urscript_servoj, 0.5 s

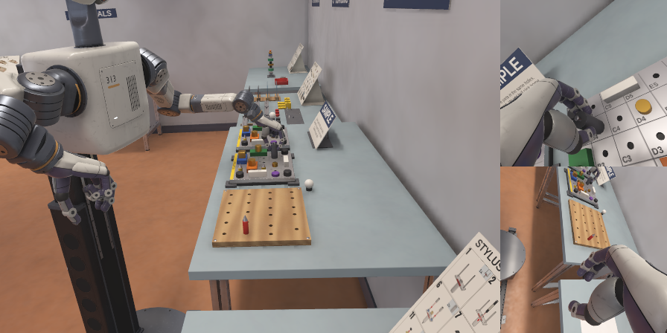R joints 62 113 -65 125 133 -67 -71, 294 -381 255, 0 1 -100, 26 97 1, 39, tips 15 20 124, 24 74 126, 6 74 125, -10 40 66, -22 39 59. L joints -32 51 28 114 38 -59 30, 401 531 57, 3 1 -100, -92 -40 -3, 18, tips 15 -31 123, 24 -64 125, 5 -65 125, -10 -41 56, -22 -42 51. Torso joints 791. Base. Camera 792 -872 589, -31 87 -39, 95 31 -5
servoj([1.0794, 1.9793, -1.1367, 2.1886, 2.3286, -1.1728, -1.2347]) # right
rq_move(150) # right
set_thumb([0.015, 0.020, 0.124]) # right
set_index([0.024, 0.074, 0.126]) # right
set_middle([0.006, 0.074, 0.125]) # right
set_ring([-0.010, 0.040, 0.066]) # right
set_little([-0.022, 0.039, 0.059]) # right
servoj([-0.5649, 0.8848, 0.4940, 1.9812, 0.6597, -1.0305, 0.5237]) # left
rq_move(207) # left
set_thumb([0.015, -0.031, 0.123]) # left
set_index([0.024, -0.064, 0.125]) # left
set_middle([0.005, -0.065, 0.125]) # left
set_ring([-0.010, -0.041, 0.056]) # left
set_little([-0.022, -0.042, 0.051]) # left
set_torso([0.791])
set_base([0.000, 0.000, 0.0000])

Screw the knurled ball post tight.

servoj([1.0781, 1.9779, -1.1389, 2.1879, 2.3263, -1.1709, -1.2357]) # right
set_thumb([0.015, 0.019, 0.124]) # right
set_index([0.023, 0.074, 0.126]) # right
set_middle([0.007, 0.074, 0.125]) # right
set_little([-0.021, 0.040, 0.059]) # right
servoj([-0.6617, 1.1169, 0.5172, 1.6711, 1.6583, -0.8888, -0.7785]) # left
rq_move(248) # left
set_thumb([0.017, -0.058, 0.112]) # left
set_index([0.022, -0.050, 0.120]) # left
set_middle([0.005, -0.049, 0.118]) # left
set_ring([-0.010, -0.043, 0.056]) # left
set_torso([0.792])
